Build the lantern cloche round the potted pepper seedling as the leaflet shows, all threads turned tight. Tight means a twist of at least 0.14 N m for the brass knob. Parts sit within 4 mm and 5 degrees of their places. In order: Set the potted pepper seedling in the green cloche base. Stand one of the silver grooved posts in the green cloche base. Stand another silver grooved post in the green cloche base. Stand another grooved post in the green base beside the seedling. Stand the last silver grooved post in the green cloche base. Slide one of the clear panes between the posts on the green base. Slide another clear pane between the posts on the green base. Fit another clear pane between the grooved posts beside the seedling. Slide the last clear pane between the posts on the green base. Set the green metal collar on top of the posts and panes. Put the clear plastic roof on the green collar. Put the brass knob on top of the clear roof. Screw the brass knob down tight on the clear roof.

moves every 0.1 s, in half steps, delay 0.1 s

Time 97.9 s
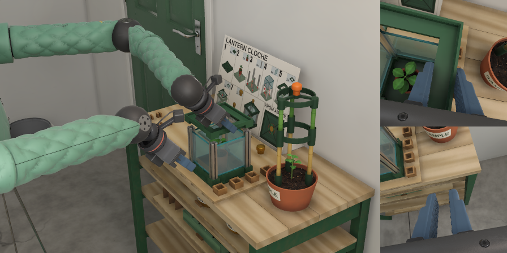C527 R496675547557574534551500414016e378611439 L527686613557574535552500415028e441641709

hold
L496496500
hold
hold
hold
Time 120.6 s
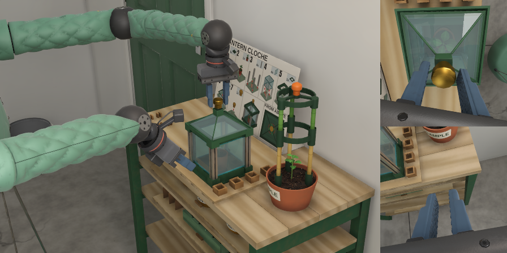C527 R496675547557574534551500414016e378610438 L517672626500600500412500452038e437634723

L497496499500386500500
L496496500500384500500
L497496502500384500500
L497496502500386500500
L497498502500388500500e505516485
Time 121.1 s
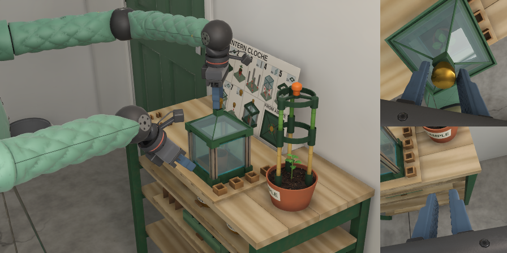C527 R496675547557574534551500414016e378610438 L517671626500600500496500400038e437635723

L497496502500386500500
L498496501500384500500
L498496501502384499500
L496498500502386499500
L496496500500386500500
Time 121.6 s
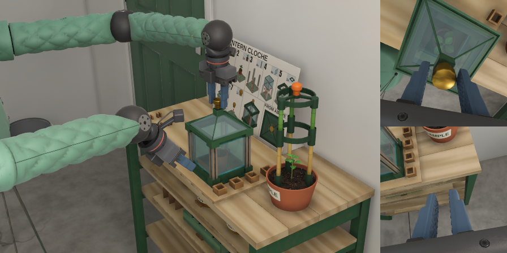C527 R496675547557574534551500414016e378610438 L517672626500600500582500443038e437636723

L497496502500390500500
L498496501500432500500
L498498501500472500500
hold
L497496502500500500495
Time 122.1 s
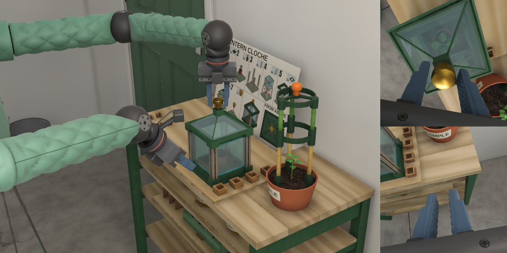C527 R496675547557574534551500414016e378610438 L518672626500600500600500492037e437637723

hold
hold
L496498500499500498495
hold
L497498502500500500495
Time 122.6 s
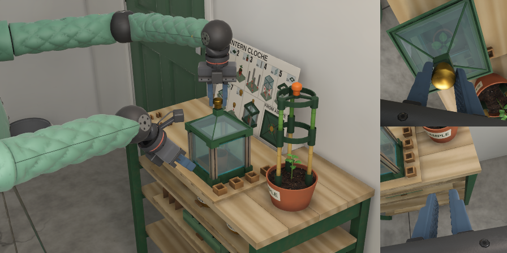C527 R496675547557574534551500414016e378610438 L517671626500600500600500492029e437637723

hold
L498498501500500500495
L498498501500508500504
L496498500500546500500
L496498500500586500500
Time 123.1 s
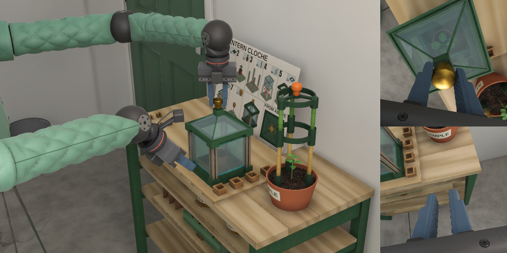C527 R496675547557574534551500414016e378610438 L517671626500600500598500480028e437637723

L497498502500610500500
L497498502500616500500e505506485
L497498502500616500500
L498498501500614500500
L498498501500616500500
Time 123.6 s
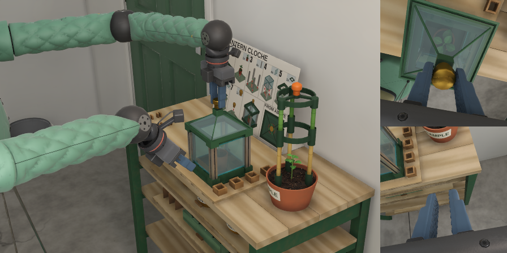C527 R496675547557574534551500414016e378611438 L517671626500600500545500411028e437636723

L497498502500616500500
L497498502500616500500
L497498502500614500500
L497498502500616500500
L497498502500616500500
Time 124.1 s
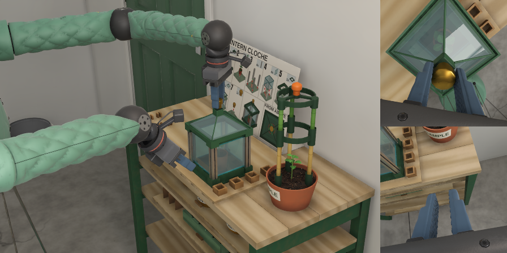C527 R496675547557574534551500414016e378611438 L517672626500600500438500421028e437634723

L497498502500614500500
L497498502500616500500
L497498502500618500500
L497498502500616500500
L497498502500614500500
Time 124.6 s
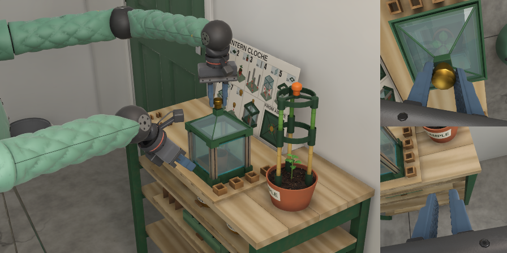C527 R496675547557574534551500414016e378611438 L517672626500600500401500512028e437633724

L498498501500614500500
L498498501500616500500e506510482
L497498502500616500500
L497498502500618500500
L497498502500616500500
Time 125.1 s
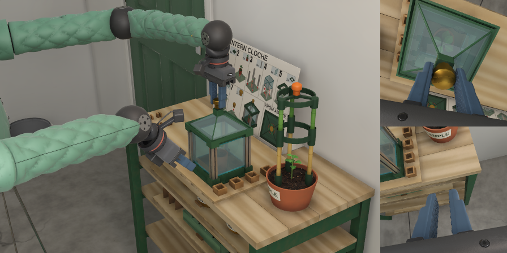C527 R496675547557574534551500414016e378610438 L517672626500600500459500591028e437633724

L498498501500616500500
L498498501500616500500
L497498502500616500500
L497498502500606500500
L498498501500568500500
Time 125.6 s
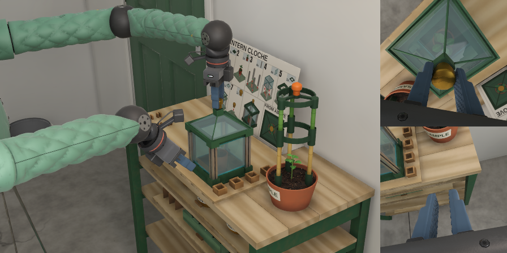C527 R496675547557574534551500414016e378610438 L517672626500600500555500584028e437632724

L497498499500528500500
hold
hold
L497498502500500500510
L497498502500500500509
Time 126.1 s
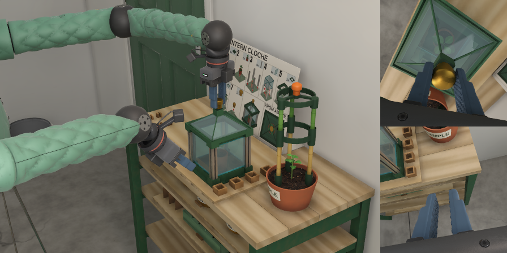C527 R496675547557574534551500414016e378610438 L517672626500600500565500576037e437632723

hold
hold
L497494502500492500500
L497494502500454500500
L498496501499412498500
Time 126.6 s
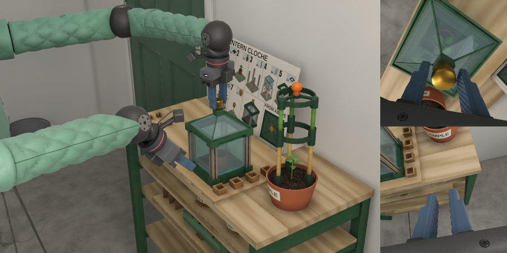C527 R496675547557574534551500414016e378610438 L517672626500600500555500584037e437632724

L497498499499390498500
L497498502500386500500e507512481
Re512514500 L497496502500386500500
L497496502500384500500
L496498500500386500500
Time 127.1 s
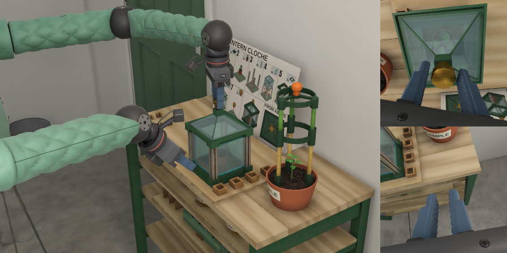C527 R496675547557574534551500414016e378611438 L517672626500600500460500591037e437634723

L497494499500384500500
L496498500500386500500
L497498502500386500500
L497498502499386498500
L498496501499386498500
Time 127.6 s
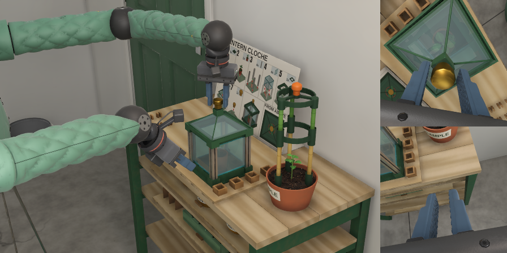C527 R496675547557574534551500414016e378610438 L517672626500600500403500523037e437634723

L497496502500384500500
L497496502500386500500
L497498502500386500500
L498498501500386500500
L498498501500386500500e506514482
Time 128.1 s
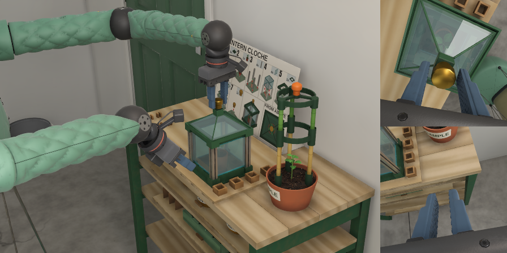C527 R496675547557574534551500414016e378610438 L517672626500600500438500422037e437634723

L496496500500384500500
L496496500500386500500
L497496502500384500500
L498496501500384500500
L498496501502384499500
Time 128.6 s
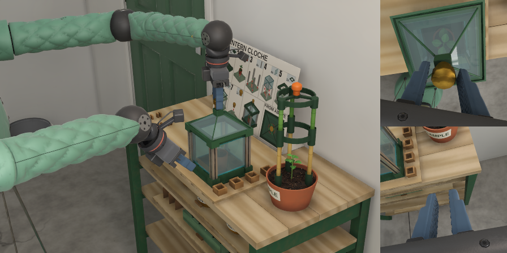C527 R496675547557574534551500414016e378610438 L517672626500600500535500406037e437636723

L497496502502384499500
L497496502500384500500
L497496502499384498500e505514485
L498496501500392500500
L496498500500432500500
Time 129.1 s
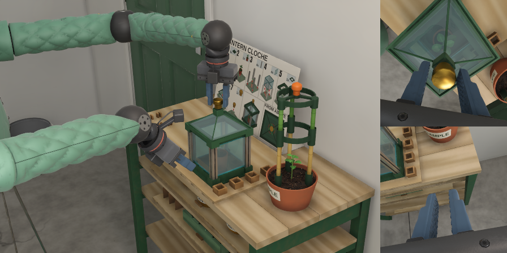C527 R496675547557574534551500414016e378611438 L517672626500600500598500480037e437637723

L497496499500472500500
hold
L497496502500500500495
hold
L497496502500500500495
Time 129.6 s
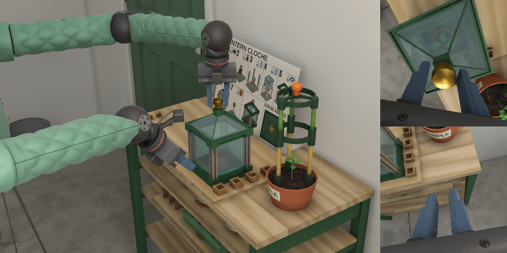C527 R496675547557574534551500414016e378611438 L517672626500600500600500492032e437637723

L498498501500500500495
hold
L497498502500500500495
hold
L497498502500500500495
L496498500500508500504
L496498500500546500500
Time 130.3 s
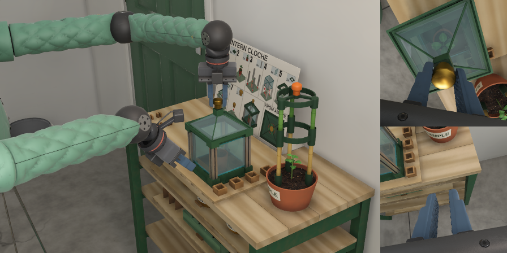C527 R496675547557574534551500414016e378611438 L517672626500600500600500492029e437637723

L497498502500588500500
L498498501500610500500
L498498501500614500500
L497498502500616500500
L497498502500614500500
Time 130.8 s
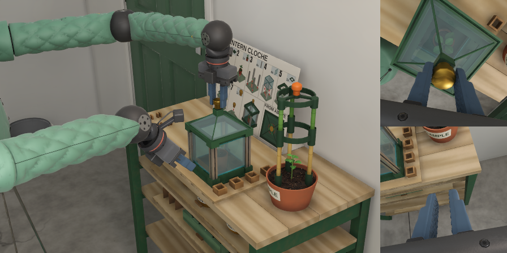C527 R496675547557574534551500414016e378611438 L518672626500600500562500422028e437635723

L497498502500616500500
L497498502500616500500
L497498502500616500500
L497498502500618500500
L497498502500616500500e505506485
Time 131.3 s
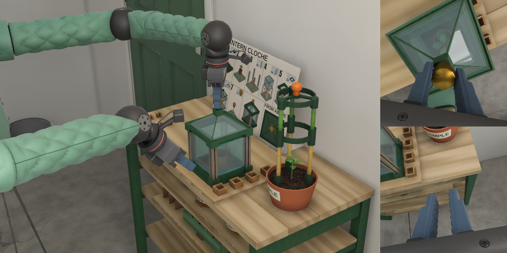C527 R496675547557574534551500414016e378611438 L517672626500600500465500406028e437634723

L497498502500614500500
L496498500500616500500
L497498502500614500500
L498498501500614500500
L498498501500614500500
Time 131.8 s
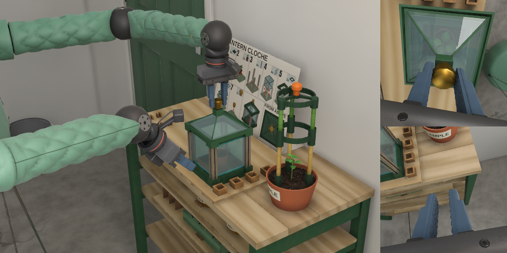C527 R496675547557574534551500414016e378610438 L517672626500600500402500481028e437634724

L496498500500616500500
L497498502500616500500
L497498502500616500500
L498498501500614500500e506510482
L498498501500614500500
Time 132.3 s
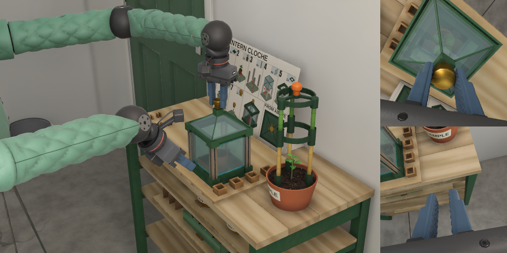C527 R496675547557574534551500414016e378610438 L517672626500600500434500575028e437633724

L497498502500614500500
L497498502500616500500
L497498502500614500500
L498498501500616500500
L498498501500608500500
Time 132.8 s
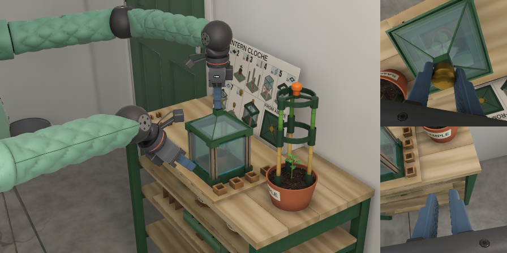C527 R496675547557574534551500414016e378610438 L517672626500600500529500596028e437633724

L496498500500572500500
hold
hold
L498498501
L498498501500500500510
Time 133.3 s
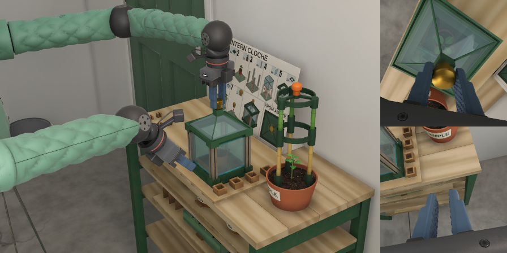C527 R496675547557574534551500414016e378610438 L517672626500600500565500576028e437632723

L497498502500500500509
hold
hold
L498494501499492498500
L498494501499454498500
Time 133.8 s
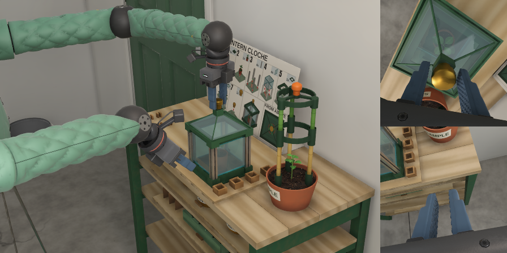C527 R496675547557574534551500414016e378610438 L517672626500600500564500577037e437632724

L497496502500412500500
L497496502500390500500
L498496501500386500500
L497496499500384500500e506512482
L496498500500386500500
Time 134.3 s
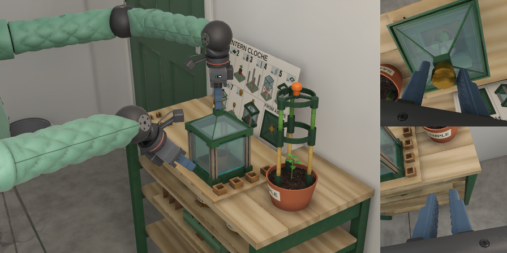C527 R496675547557574534551500414016e378610438 L518672626500600500478500598037e437633723

L497498502500386500500
L497498502500384500500
L497496502500386500500
L496496500500384500500
L497498502500386500500
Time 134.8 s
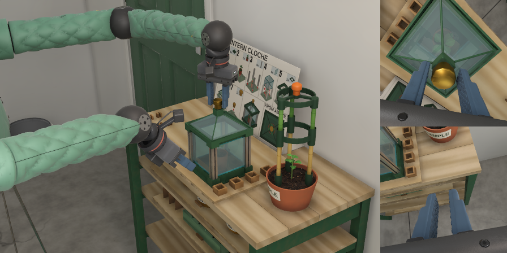C527 R496675547557574534551500414016e378610438 L517672626500600500406500533037e437633723

L498498501500384500500
L498498501499386498500
L496496500499384498500e505514485
L497496502500384500500
L497498502500384500500
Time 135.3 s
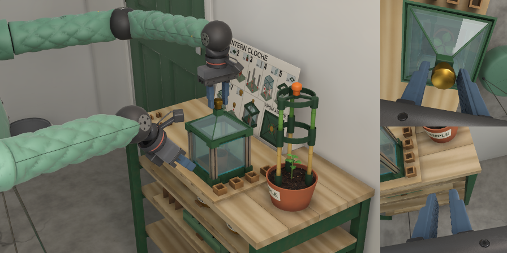C527 R496675547557574534551500414016e378611438 L517672626500600500423500436037e437635723

L498494501500386500500
L496496500500386500500
L497496502500384500500
L497498502500386500500
L497498502500384500500
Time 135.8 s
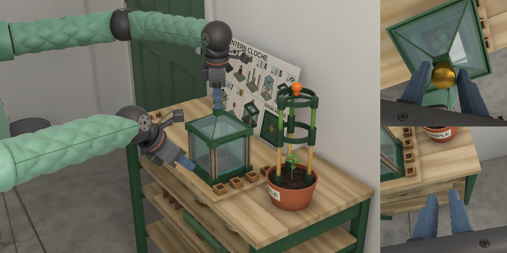C527 R496675547557574534551500414016e378611438 L517672626500600500516500401037e437635723

L498496501500386500500e506514482
L498496501500384500500
L496496500500384500500
L496496500500384500500
L497496502500392500500
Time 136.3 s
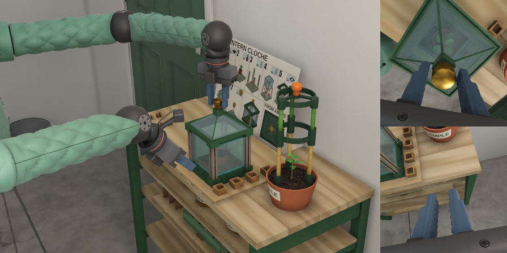C527 R496675547557574534551500414016e378611438 L517672626500600500593500462037e437637723

L498498501500432500500
L498498501500472500500
hold
L497496502500500500495
hold
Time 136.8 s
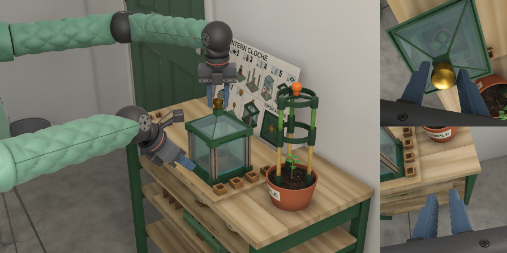C527 R496675547557574534551500414016e378611438 L518672626500600500600500493037e437637723

L496496500500502500495
L496496500500502500495
hold
L497496502500500500495
hold
L498496501500500500495
L498496501500508500504
